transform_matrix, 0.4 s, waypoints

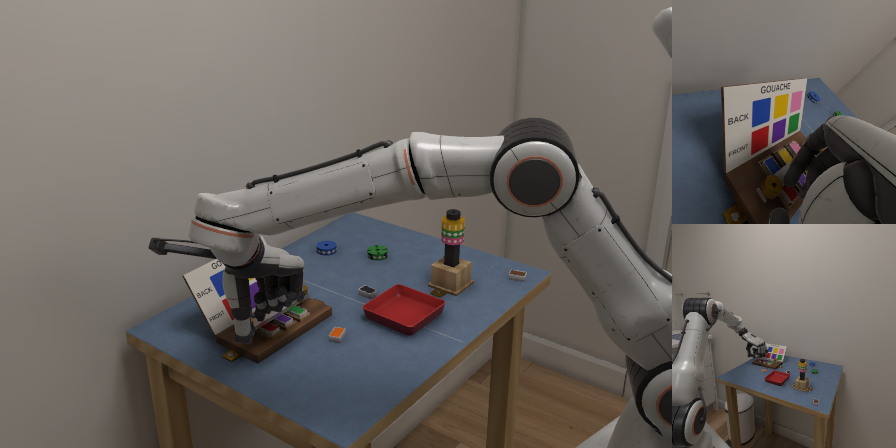R 618 306 42, 0 0 -100, 60 -80 1, 16, tips 24 41 154, 24 94 157, 9 62 105, -14 57 94, -30 55 85. Camera -341 874 739, 72 -56 -42, -62 -78 -3
matrix: 0.800 0.600 0.004 0.618 0.600 -0.800 -0.003 0.306 0.001 0.005 -1.000 0.042; gripper: 0.016; thumb: 0.024 0.041 0.154; index: 0.024 0.094 0.157; middle: 0.009 0.062 0.105; ring: -0.014 0.057 0.094; little: -0.030 0.055 0.085

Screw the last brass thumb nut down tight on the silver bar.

matrix: 0.801 0.599 -0.002 0.650 0.599 -0.801 -0.005 0.304 -0.005 0.003 -1.000 0.042; thumb: 0.025 0.041 0.154; index: 0.024 0.093 0.157; ring: -0.014 0.057 0.093
